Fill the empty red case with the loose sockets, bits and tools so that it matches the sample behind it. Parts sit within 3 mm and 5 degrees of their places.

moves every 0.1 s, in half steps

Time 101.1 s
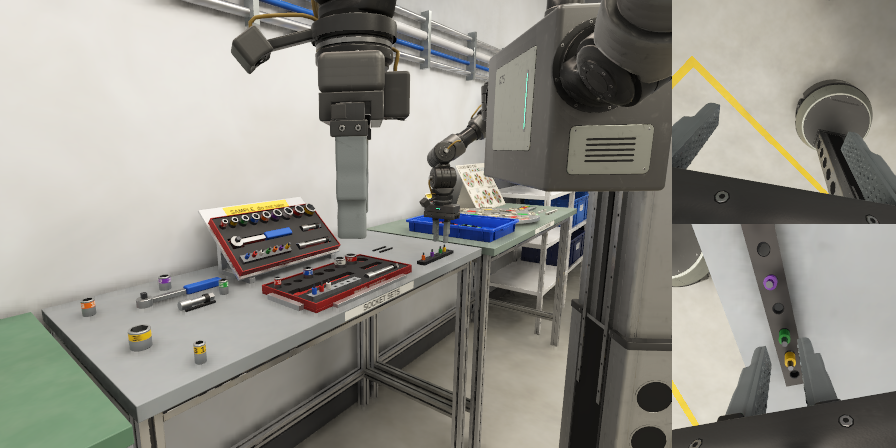C511 R591580591500600500426500568026e638474605 L506515341500600500509500600110e554437307

R500512500
R499524501
R500536500
R500536500e466498510
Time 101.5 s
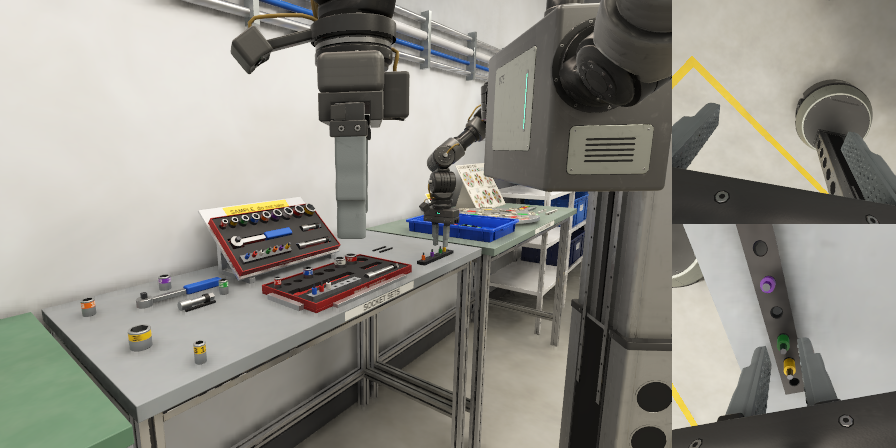C511 R591584591500600500426500568026e635474606 L506515341500600500509500600110e555437307

R500530500e466494510
R500518500
hold
hold
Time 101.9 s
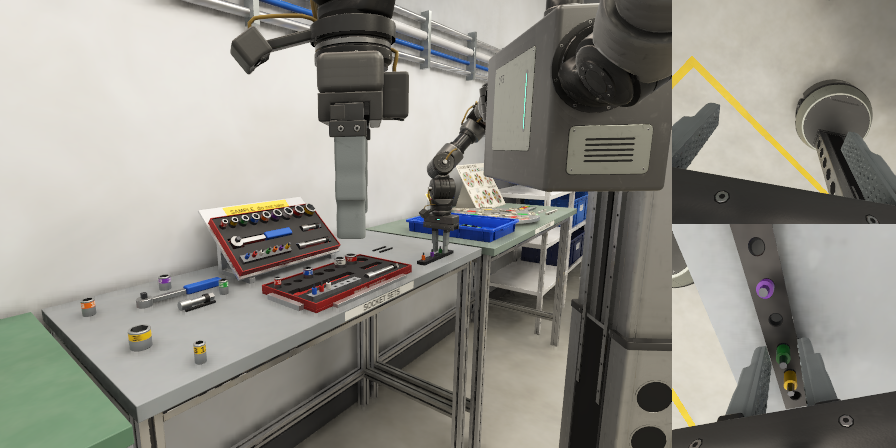C511 R590589591500600500426500568026e630474607 L505515341500600500509500600110e555437307

R501500499500500500474
hold
hold
hold
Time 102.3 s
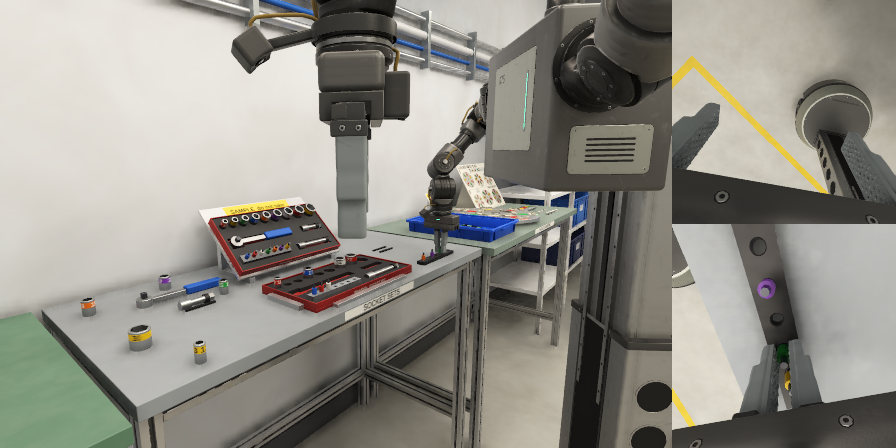C511 R591589591500600500426500568011e630474607 L506515341500600500509500600110e555437307

hold
hold
R500484500
R499464499
